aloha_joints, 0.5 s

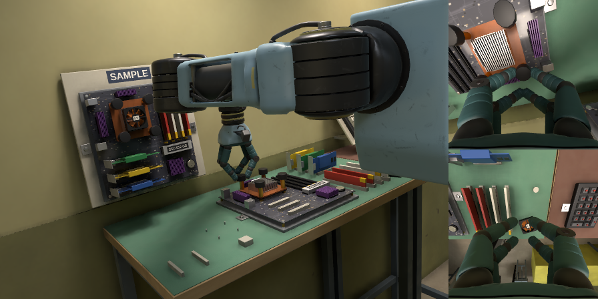R joints 99 82 -96 124 -87 92 -49, 385 -326 126, 0 0 -100, 0 -100 0, 16, tips 19 -16 131, 19 16 131, -19 16 131, -19 -17 131. L joints 91 19 -97 76 -88 84 131, 530 58 73, 0 0 -100, 28 96 0, 18, tips 19 17 130, 19 -17 131, -19 -5 126, -19 5 126. Torso joints 689. Base. Camera -227 592 350, 82 -54 -22, -57 -82 -11
[1.582, 0.325, -1.689, 1.323, -1.537, 1.463, 2.283, 0.16, 0.019, 0.017, 0.130, 0.019, -0.017, 0.131, -0.019, -0.005, 0.126, -0.019, 0.005, 0.126, 1.734, 1.435, -1.674, 2.156, -1.523, 1.606, -0.853, 0.14, 0.019, -0.016, 0.131, 0.019, 0.016, 0.131, -0.019, 0.016, 0.131, -0.019, -0.017, 0.131, 0.689, 0.000, 0.000, 0.000]

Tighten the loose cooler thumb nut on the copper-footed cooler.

[1.573, 0.331, -1.672, 1.410, -1.558, 1.470, 0.981, 0.02, 0.019, -0.011, 0.114, 0.019, 0.026, 0.101, -0.019, 0.024, 0.104, -0.019, -0.024, 0.104, 1.734, 1.438, -1.674, 2.158, -1.523, 1.605, -0.853, 0.14, 0.018, -0.016, 0.131, 0.019, 0.017, 0.131, -0.019, 0.016, 0.131, -0.019, -0.016, 0.131, 0.689, 0.000, 0.000, 0.000]
